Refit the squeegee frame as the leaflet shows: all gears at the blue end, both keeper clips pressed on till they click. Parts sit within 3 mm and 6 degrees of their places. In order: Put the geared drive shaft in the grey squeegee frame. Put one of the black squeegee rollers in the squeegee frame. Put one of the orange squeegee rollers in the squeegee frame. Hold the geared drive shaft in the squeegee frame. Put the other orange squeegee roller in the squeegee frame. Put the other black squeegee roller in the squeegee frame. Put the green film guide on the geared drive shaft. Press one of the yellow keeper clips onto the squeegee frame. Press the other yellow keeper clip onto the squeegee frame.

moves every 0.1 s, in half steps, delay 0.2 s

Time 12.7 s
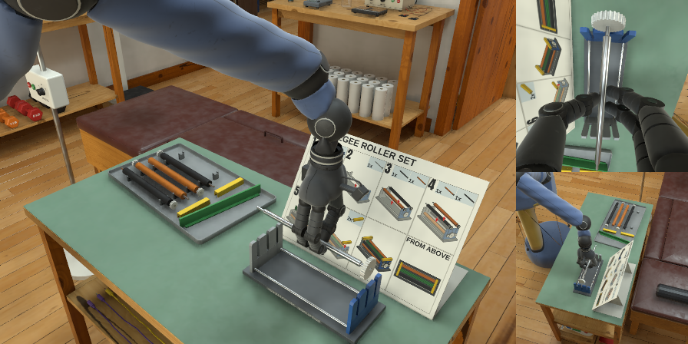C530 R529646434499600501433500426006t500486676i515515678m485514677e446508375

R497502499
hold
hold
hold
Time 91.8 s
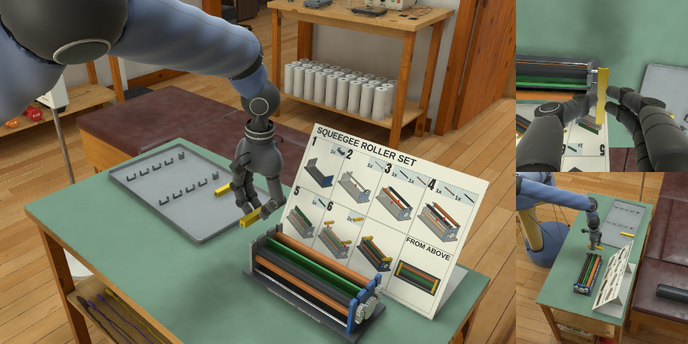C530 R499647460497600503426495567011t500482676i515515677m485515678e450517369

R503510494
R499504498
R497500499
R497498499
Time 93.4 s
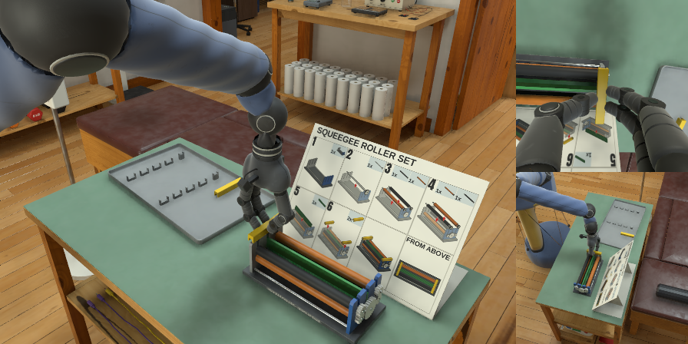C530 R502654457498600504425496566011t500482676i515515677m485515678e451520367

R497510499
R497510499
R497508499
hold
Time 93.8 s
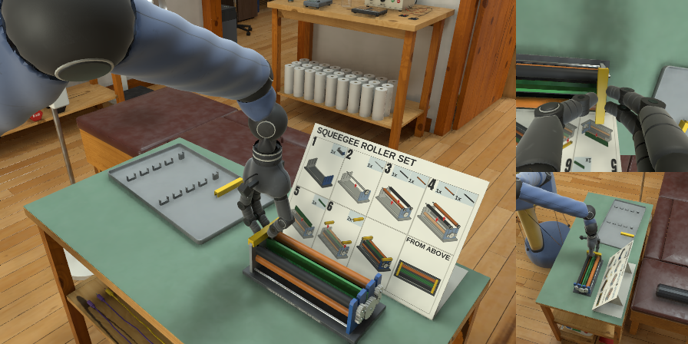C530 R502656457498600504425496566011t500482675i515515677m485515678e452521367

hold
R497502499
R497498499
R497494499
R497492499
R497492499
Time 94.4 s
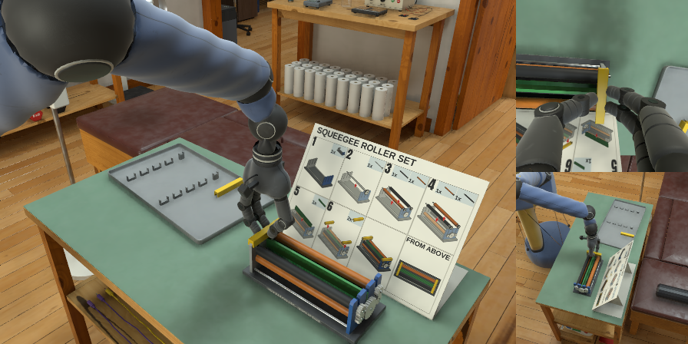C530 R502657457498600504425496566011t500482675i515515677m485515678e452521367

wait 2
Rt500510497i500493498m500492497
Rt500501500i500499500m500499500
Rt500499500i500501500m500501500
Rt500498499i500503499m500503499
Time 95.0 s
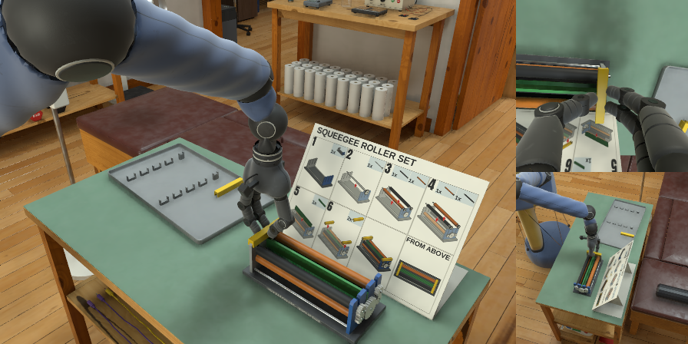C530 R502656457498600504425496566012t500481676i515516678m485515678e452521367

Rt500497499i500504499m500504499
Rt500495500i500506500m500507500
hold
Rt500498501
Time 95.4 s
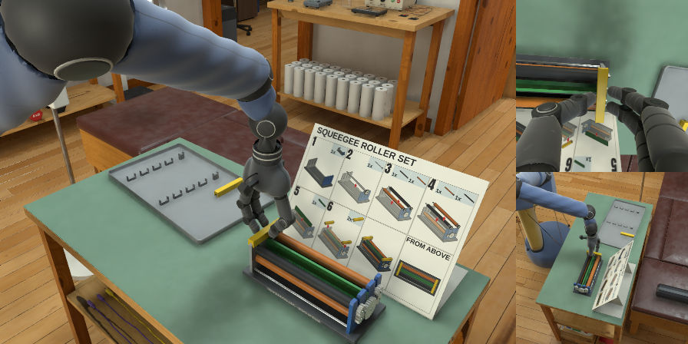C530 R502656457498600504425496566019t500478676i515519677m485519678e452521367

R498490501e501496506
R496474502
R491460518i500501500
R484454547
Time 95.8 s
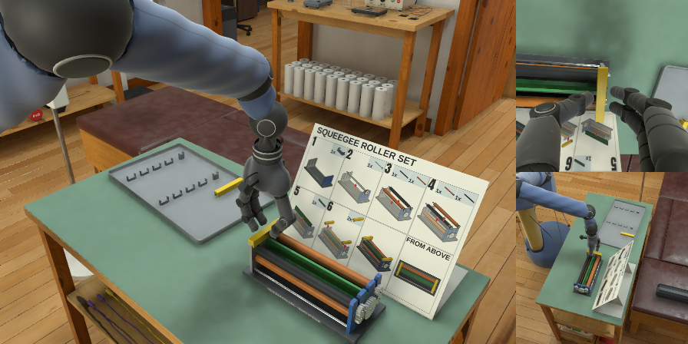C530 R502655457498600504425496566027t500474677i515523678m485524678e451520367

R476464574
R470484593498502501500
R467500605
R466508608500502500500
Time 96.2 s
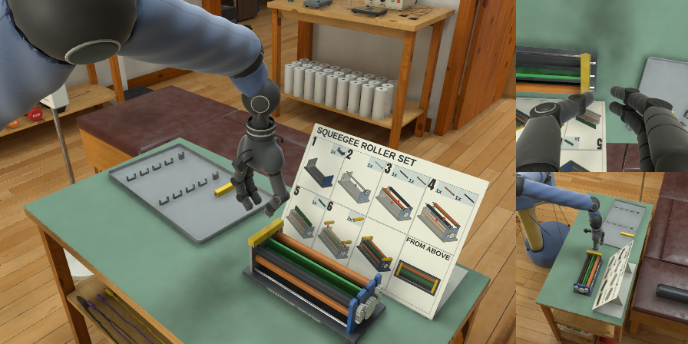C530 R498647469498600504425496566027t500474677i515524678m485524678e452518372

R465506605501502502500
R465504602501502502500
R467504596500504500500
R470504586e538540568
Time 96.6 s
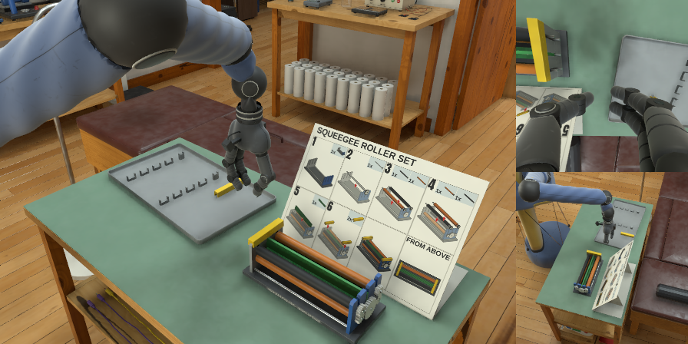C530 R491649492497600503427496568027t500475677i515524678m485524678e462524387

R473504577e532538560
R475502572
R476502571500502500500
R475502572
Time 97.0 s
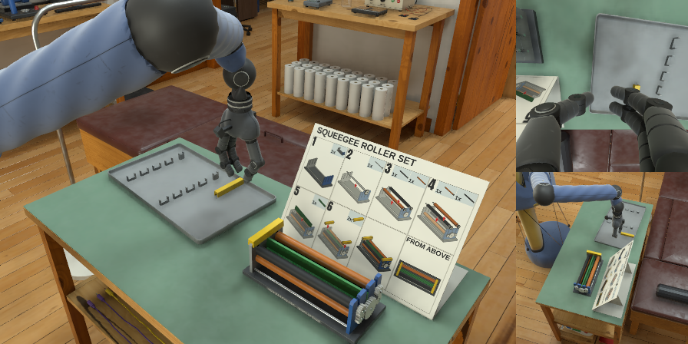C530 R486650510498600502428497569027t500475677i515524678m485524678e470531402

R475506572
R475512572503502501500e495488577
R477516568e484468581
R481522553e488480567
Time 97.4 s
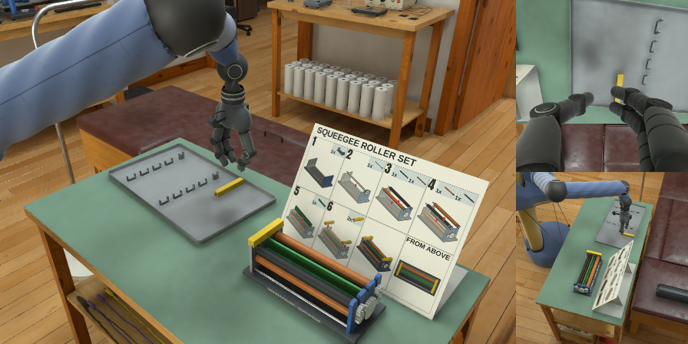C530 R481652526498600501428497570027t500475677i515524678m485524678e471530419

R485526535
R493522517
R498512505
R497504499
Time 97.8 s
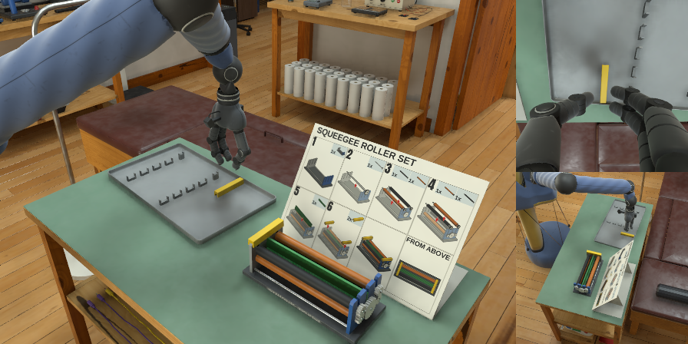C530 R477658537497600501429497570027t500475677i515524678m485524678e468526434

R496502500
hold
R497498499
hold
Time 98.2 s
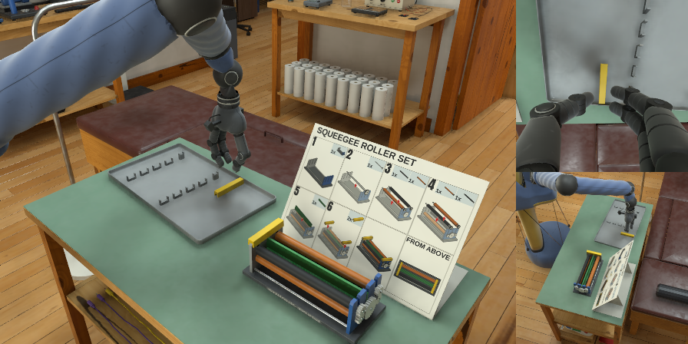C530 R477660537497600502429496570027t500475677i515524678m485524678e469527435

hold
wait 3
R498496496
hold
hold
